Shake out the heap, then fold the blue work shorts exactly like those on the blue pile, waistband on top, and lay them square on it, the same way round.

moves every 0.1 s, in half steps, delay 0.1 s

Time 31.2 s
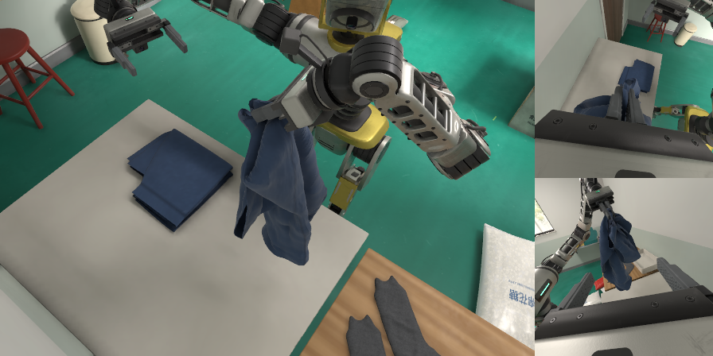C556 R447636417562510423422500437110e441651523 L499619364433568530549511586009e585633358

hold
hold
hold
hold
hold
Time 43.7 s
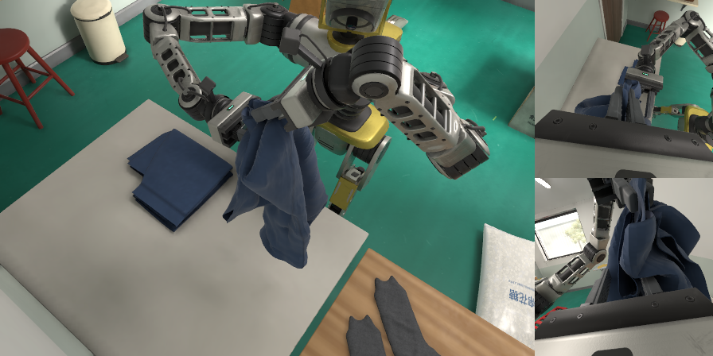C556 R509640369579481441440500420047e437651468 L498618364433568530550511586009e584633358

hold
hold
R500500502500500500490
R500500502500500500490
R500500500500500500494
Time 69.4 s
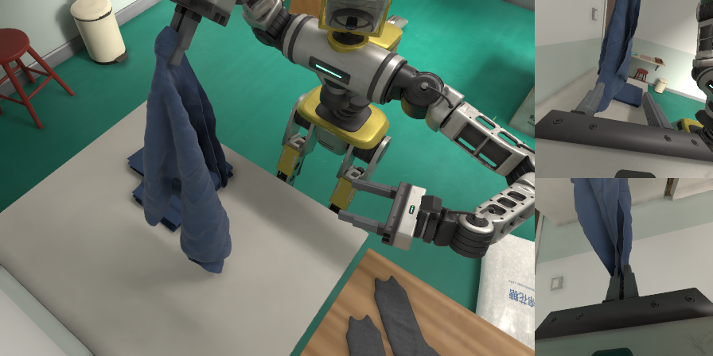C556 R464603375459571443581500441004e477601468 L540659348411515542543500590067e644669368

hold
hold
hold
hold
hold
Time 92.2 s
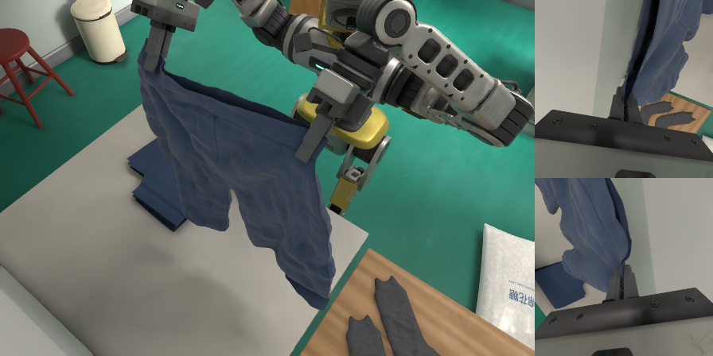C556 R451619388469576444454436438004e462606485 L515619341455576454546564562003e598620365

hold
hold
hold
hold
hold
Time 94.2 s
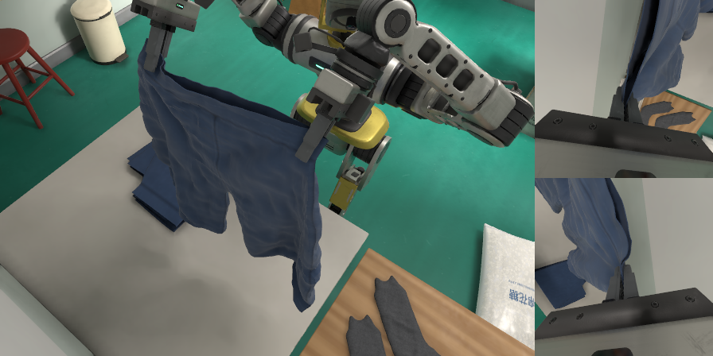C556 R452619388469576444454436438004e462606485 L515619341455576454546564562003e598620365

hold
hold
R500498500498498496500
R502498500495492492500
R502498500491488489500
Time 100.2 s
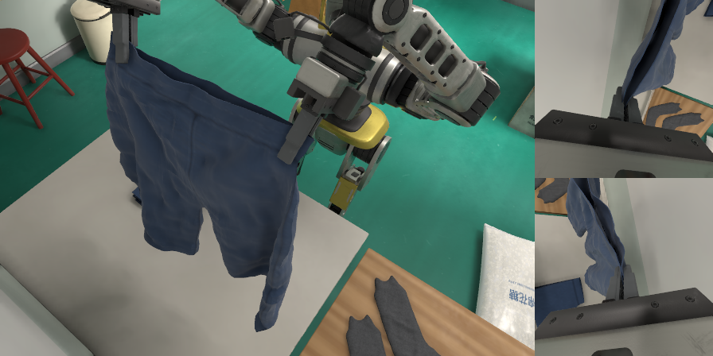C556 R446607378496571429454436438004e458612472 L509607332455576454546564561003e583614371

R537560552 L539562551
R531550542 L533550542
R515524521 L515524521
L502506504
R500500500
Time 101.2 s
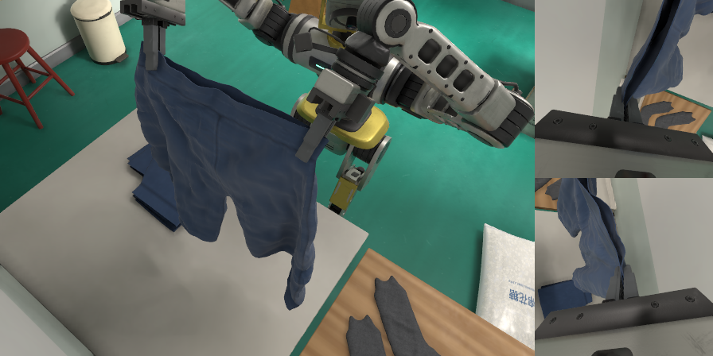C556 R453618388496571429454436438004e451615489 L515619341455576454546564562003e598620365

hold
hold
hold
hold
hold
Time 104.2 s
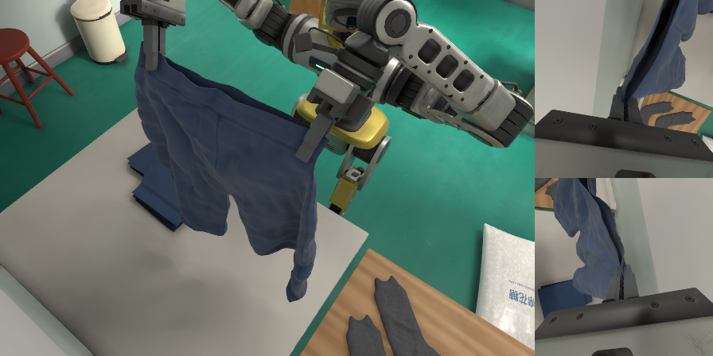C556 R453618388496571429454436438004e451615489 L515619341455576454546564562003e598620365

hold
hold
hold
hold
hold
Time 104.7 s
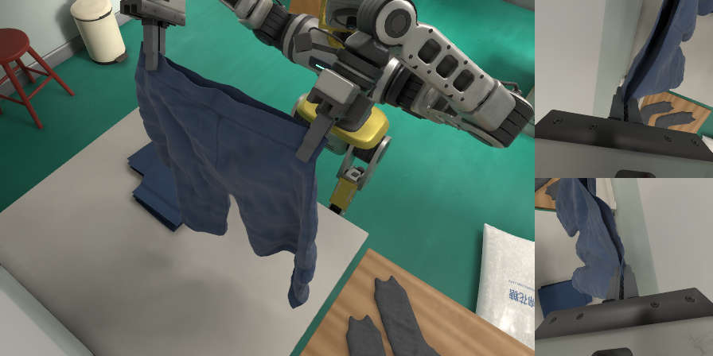C556 R453618388496571429454436438004e451615489 L515619341455576454546564562003e598620365

hold
hold
hold
hold
hold
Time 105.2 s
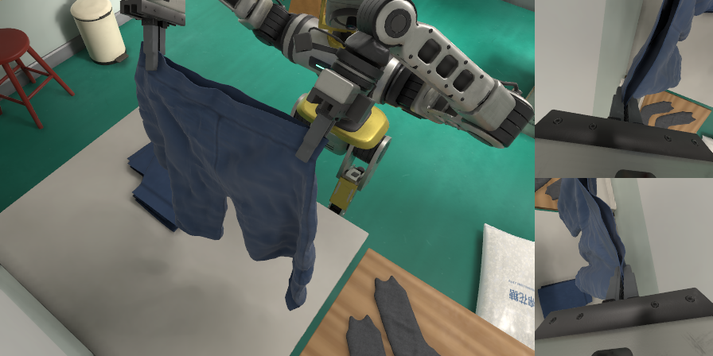C556 R453618388496571429454436438004e451615489 L515619341455576454546564562003e598620365

hold
hold
hold
hold
hold
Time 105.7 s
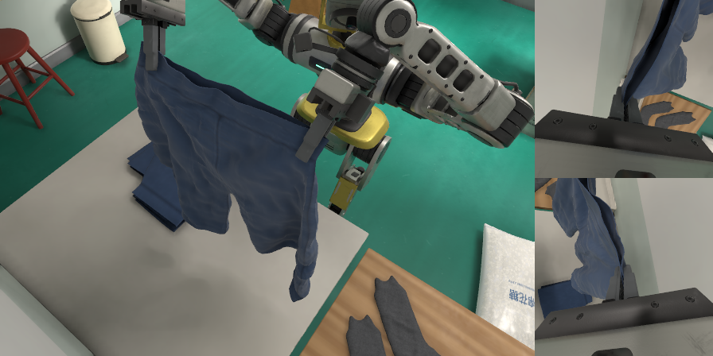C556 R453618388496571429454436438004e451615489 L515619341455576454546564562003e598620365

hold
hold
hold
hold
hold
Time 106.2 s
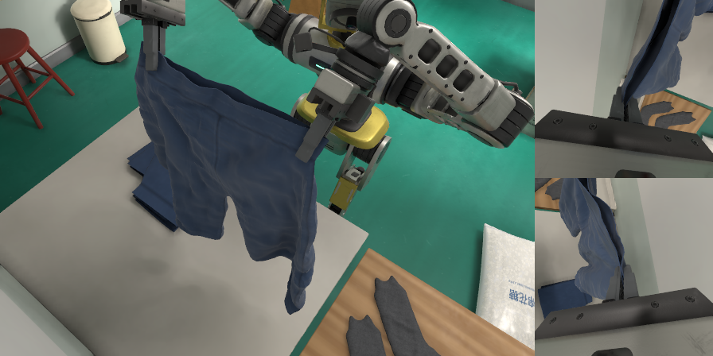C556 R453618388496571429454436438004e451615489 L515619341455576454546564562003e598620365

hold
hold
hold
hold
hold
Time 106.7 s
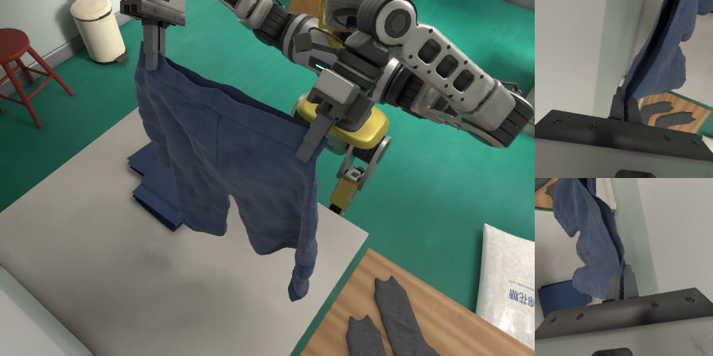C556 R453618388496571429454436438004e451615489 L515619341455576454546564562003e598620365

hold
hold
hold
hold
hold
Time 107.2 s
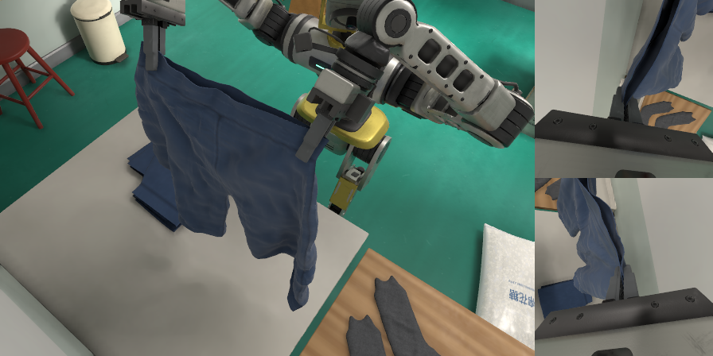C556 R453618388496571429454436438004e451615489 L515619341455576454546564562003e598620365

hold
hold
hold
hold
hold
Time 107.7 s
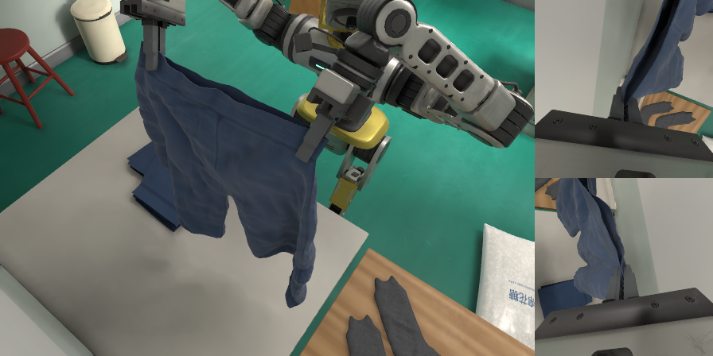C556 R453618388496571429454436438004e451615489 L515619341455576454546564562003e598620365

hold
hold
hold
hold
hold
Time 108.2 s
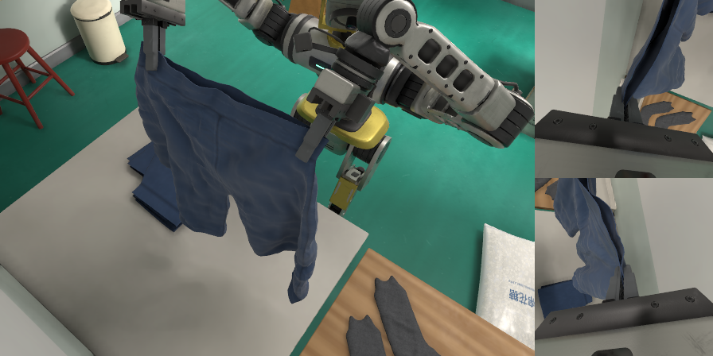C556 R453618388496571429454436438004e451615489 L515619341455576454546564562003e598620365

hold
hold
hold
hold
hold
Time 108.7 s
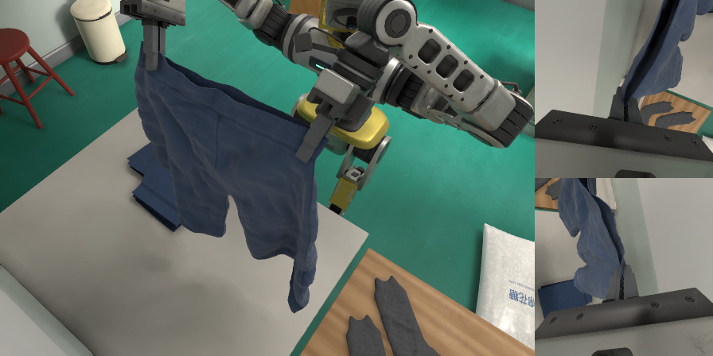C556 R453618388496571429454436438004e451615489 L515619341455576454546564562003e598620365

hold
hold
hold
hold
hold
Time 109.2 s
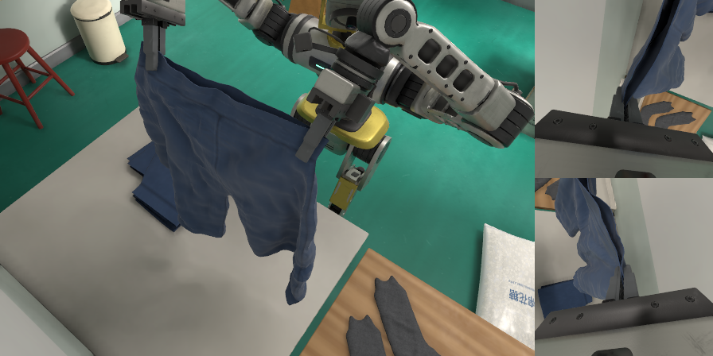C556 R453618388496571429454436438004e451615489 L515619341455576454546564562003e598620365

hold
hold
hold
hold
hold
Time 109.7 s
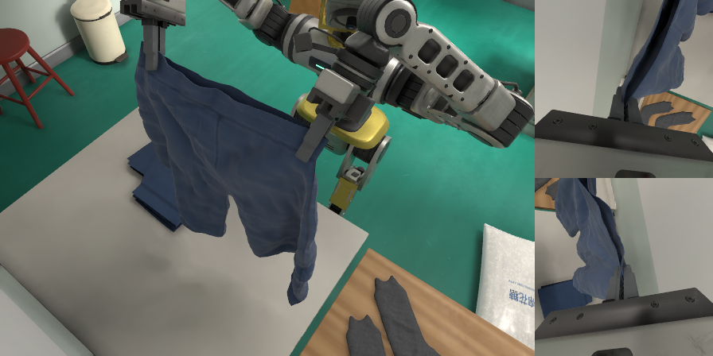C556 R453618388496571429454436438004e451615489 L515619341455576454546564562003e598620365

hold
hold
hold
hold
hold
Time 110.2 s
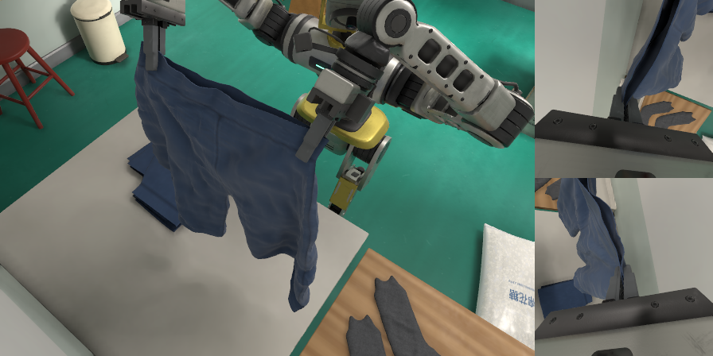C556 R453618388496571429454436438004e451615489 L515619341455576454546564562003e598620365

hold
hold
hold
hold
hold
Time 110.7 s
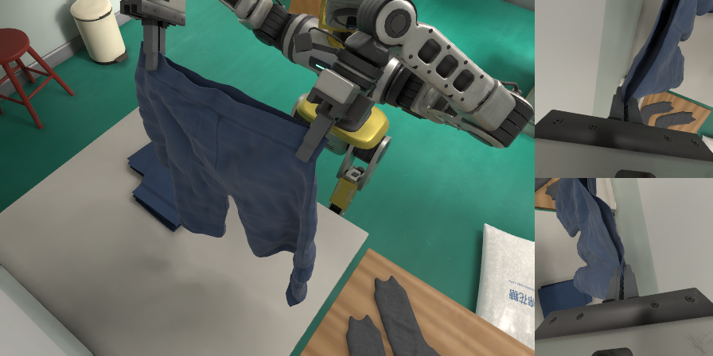C556 R453618388496571429454436438004e451615489 L515619341455576454546564562003e598620365

hold
hold
hold
hold
hold
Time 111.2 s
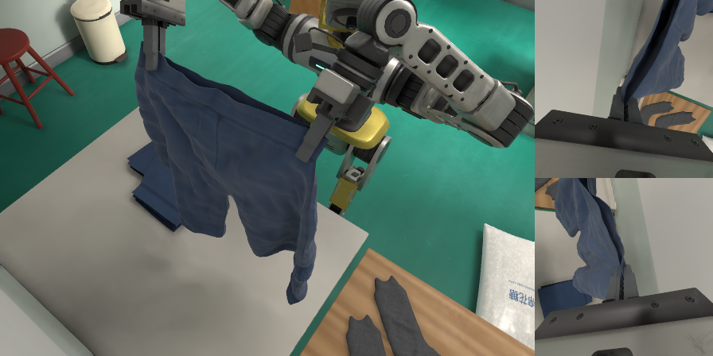C556 R453618388496571429454436438004e451615489 L515619341455576454546564562003e598620365

hold
hold
hold
hold
hold
R483498479498500502500 L485498477498500502500
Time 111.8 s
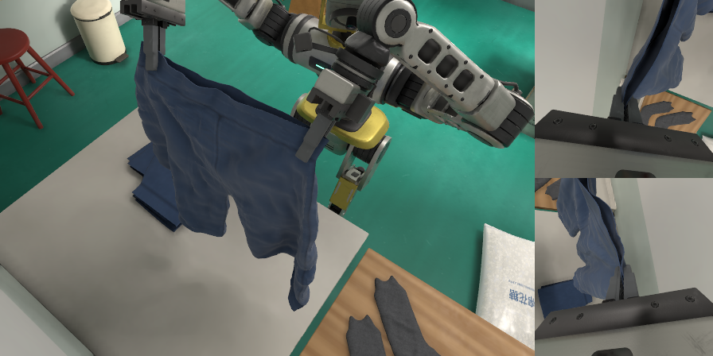C556 R453618388496571429454436438004e451615489 L515619341455576454546564562003e598620365

R467498454496500504500 L469498452494500504500
R450502429494502506500 L453502427492500505500
R439500414492502507500 L444500412492502507500
R439498414490502507500 L444500412490502507500
R445500420490502507500 L447500418490500507500
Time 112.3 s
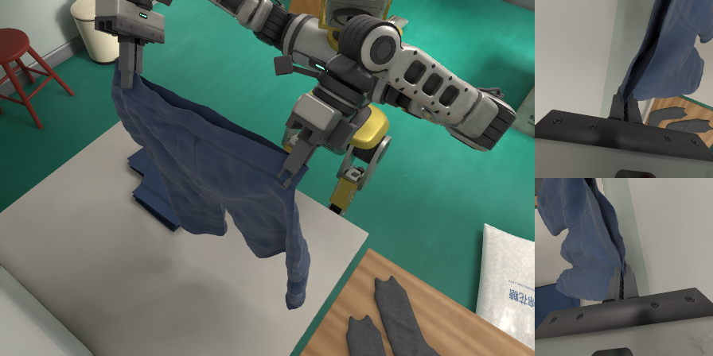C556 R443618373493568427457432441004e452616476 L506619326452573451544568558003e589622364

R448502429489502509500 L453500427489500509500
R454502435489502509500 L458500431487500509500
R460502441487502509500 L462502437487500509500
R463504448489502509500 L465502446489500509500
R465502456490502507500 L471502454490500507500
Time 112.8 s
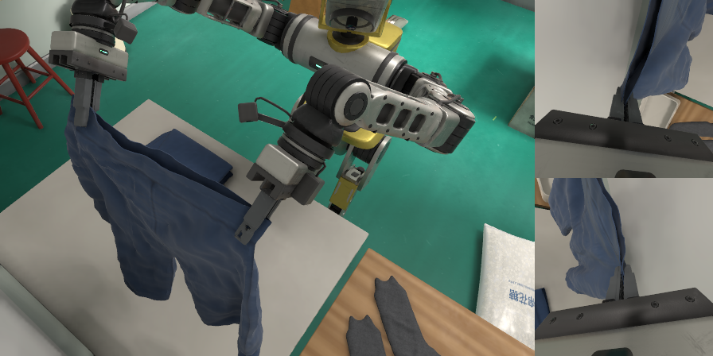C556 R429619354488560421462424448004e457622457 L493620306447564444538577552003e575625365

R471504460490500507500 L475504458490500507500
R476506466489502509500 L478504465490502507500
R480506473489502509500 L482506471490502507500
R483506479490502507500 L487506477489500509500
R485508483490502507500 L491508481489500509500
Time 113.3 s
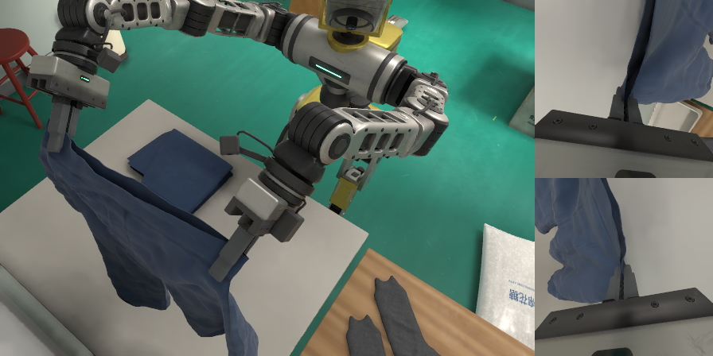C556 R422621343483551416467417456004e462627445 L486622295442555440533583544003e567628366

R489510489492502507500 L493510486492500507500
R494512496493500508500 L496512494492500505500
R502520506496500504500 L504520504496500504500
R511530515500500498500e469492546 L511532515502500500500
R516542525504500496500 L519544523504500496500e549508481
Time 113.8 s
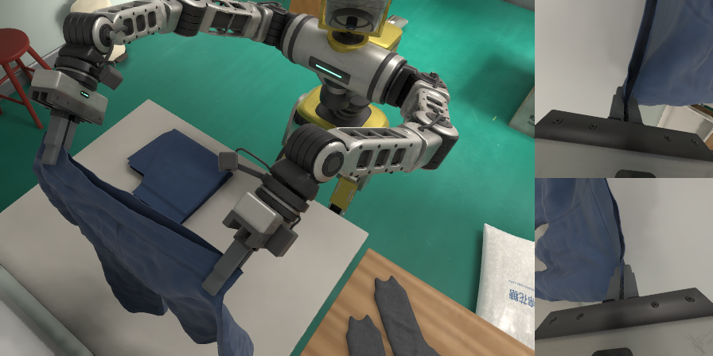C556 R420625341480545413472412462004e456629450 L484625292440547436528588538003e573632361

R522552533 L524552532504500496500e559510482
R528558538504500496500 L528556538504502498500e561514480
R529558540504500496500 L530558538504502496500
R528552538504500496500 L530554536506500496500
R526548536506500496500 L528548536506500496500
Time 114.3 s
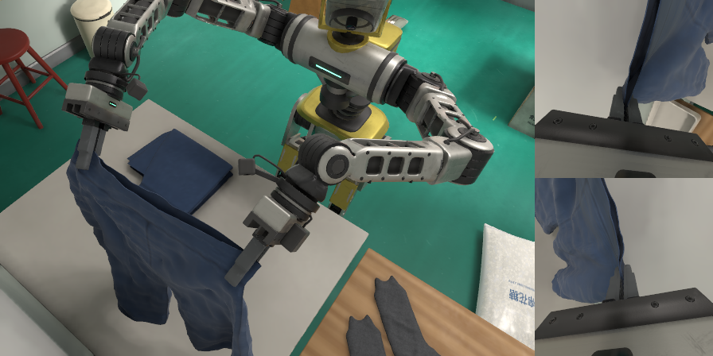C556 R426640349481548414469414459004e448627466 L491640301441551438531586541003e588636356

R526544536 L528542536504500496500
R526540538504500498500 L528542536504500496500
R526538540504500496500 L528540536
R528538540504502496500 L528540538504500498500
R528540538506502498500 L530538538504500496500
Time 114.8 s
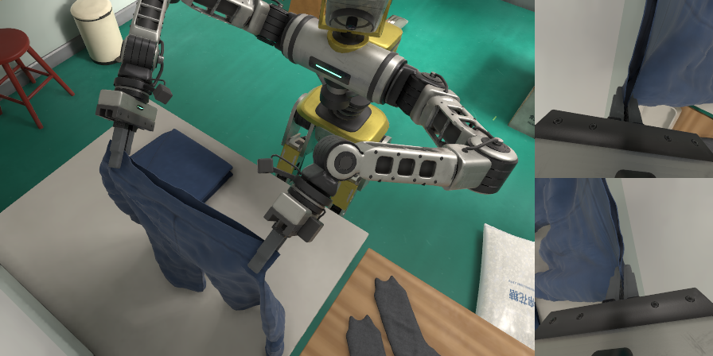C556 R434652359483552416467417455004e445626478 L498652311442555440533583544003e599640354

R528538538506500498500 L530538538504500496500
R528538540504500496500e488512531 L530538538504500496500
R528540540504500496500e486518531 L528540540504500496500
R528542538504500496500e484524527 L528540538506500496500
R528542538504500498500e484526525 L528540536
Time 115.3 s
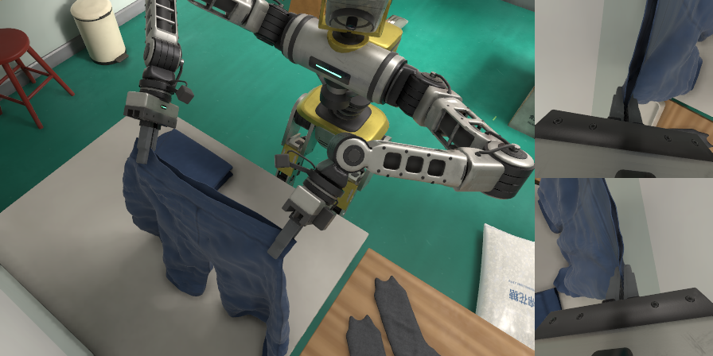C556 R442663370484556419464420452004e443627486 L506663322444559442536581547003e608643354

R526540536504500498500e488520525 L528540536504500498500
R526542536e492514524 L528542536
R526542536502500498500e495512522 L526542536502500498500
R526542536504500498500 L526544536502500496500
R526544536504500498500 L526542536504500496500
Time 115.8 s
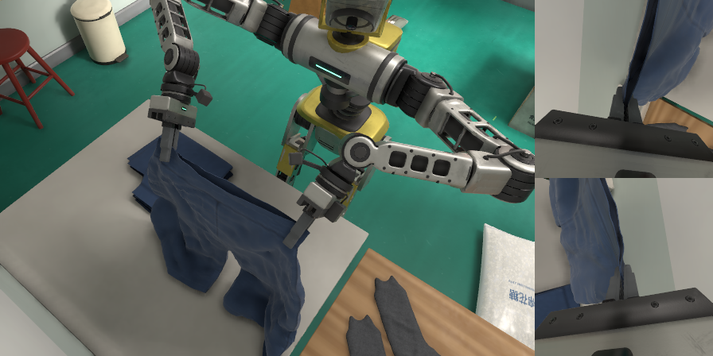C556 R449675380485558420463422450004e440632493 L514675332445562444537578550003e615647355

R526544536502500496500e485538519 L526542534
R526542536502500498500e485542519 L526544534502500498500
R524544534504500498500e491528515 L526544536502502498500
R524544534e495520514 L526544534504500498500
R524542534504500498500 L524542532504500498500
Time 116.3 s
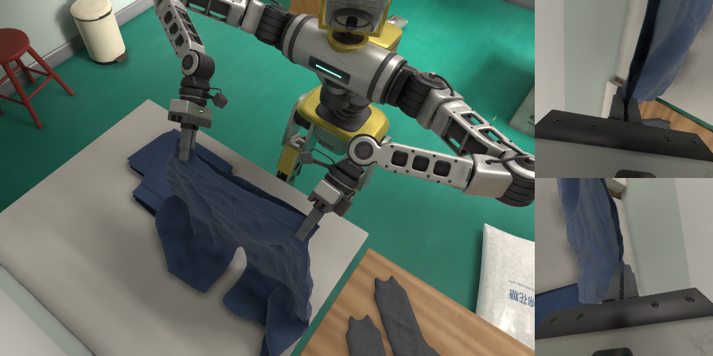C556 R456687390487561422461424448004e437641499 L521687342446564445539576552003e621652355

R520534527 L520534527
R515526519 L515524519502500498500
R507514510 L507512508
hold
hold
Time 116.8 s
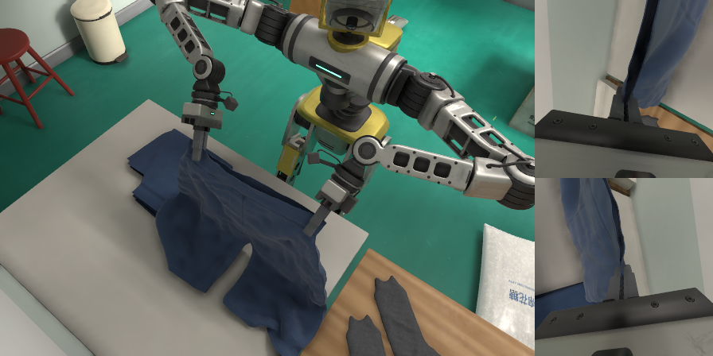C556 R461695396487562423461425447004e436645501 L526695348447566446539575553003e623655356

L500500500
hold
hold
hold
hold
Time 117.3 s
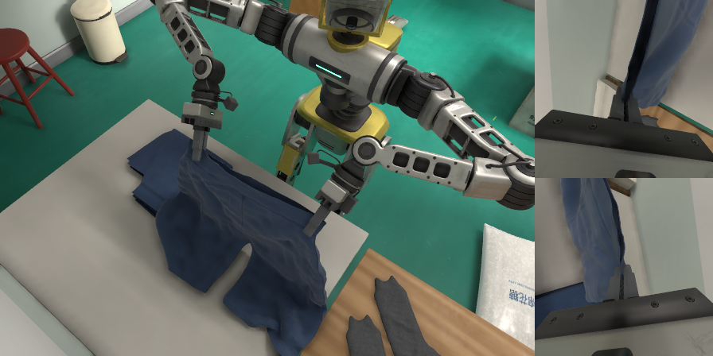C556 R461695396487562423461425447004e436645501 L526695348447566446539575553003e623655356

hold
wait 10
R498500500
R498500498 L500500498 B499500500
R496500496 L498500496 B497500500
R496498496 L496500494e498492500 B496500500
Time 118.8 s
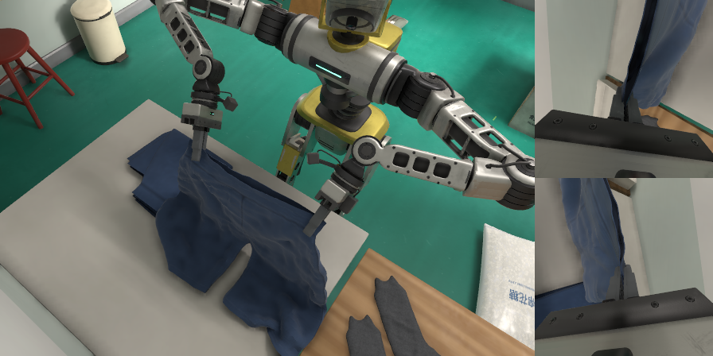C556 R461695396487562423461425446004e436645501 L525695348447566446539575553003e623655356

R494498494 L494498494 B496500500
R493500492 L495498492 B495500500
R493502490 L493500490 B494500500
R493500492 L493500492 B493500500
R491498489 L491500489 B492500500
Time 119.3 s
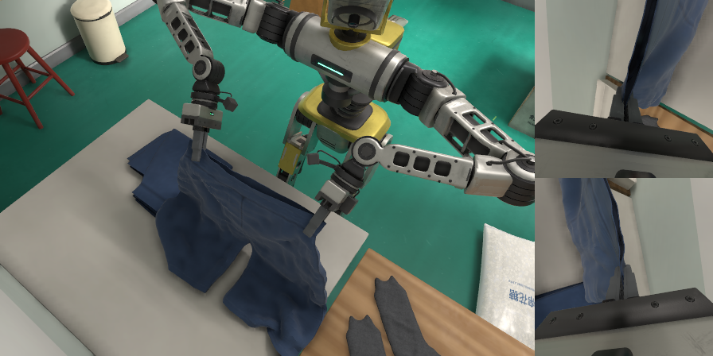C556 R461695396487562423461425446004e437644502 L526695347447566446539575554003e624654358

R489500487 L491498485 B491500500
R487500485 L491498485 B491500500
R487500483 L489500485 B490500500
R487500483 L487500483 B489500500
R487500483 L487500481 B488500500
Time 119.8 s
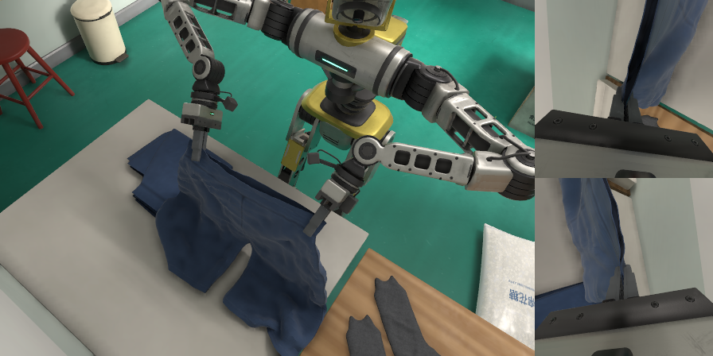C556 R461695396487562423461425447004e440644503 L526695348447566446539575554003e625654361

R485498481 L485500481 B488500500
R483500479e503490484 L485500479 B487500500
R483500479 L483498477 B486500500
R483498479 L483498477 B486500500
R481498479 L483498479 B485500500
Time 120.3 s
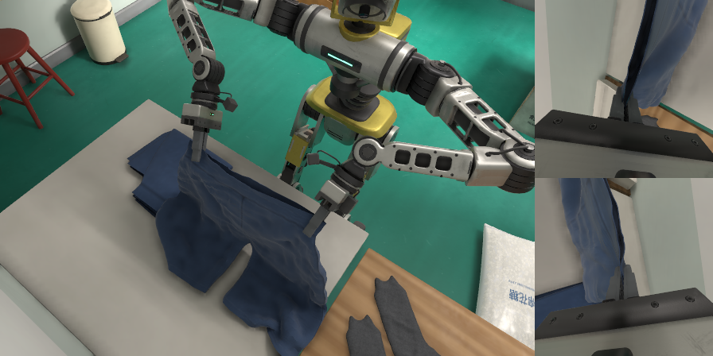C556 R461695396487562423461425446004e445643504 L525695348447566447540575554003e626654365

R479500477 L481500477e484492497 B485500500
R481500477 L483500477 B485500500
R482500475 L484498475 B484500500
R480500475 L482500473 B483500500
R481498477 L482498473 B483500500
